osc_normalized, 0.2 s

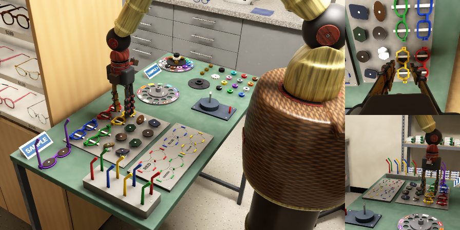R 643 -154 46, 0 0 -100, 91 -42 0, 45. Base. Camera 378 920 754, 6 -83 -55, -100 -9 3

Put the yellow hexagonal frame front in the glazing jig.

[-0.012, -0.005, -0.085, 0.000, 0.000, 0.000, 0.31, 0.000, 0.000, 0.000]
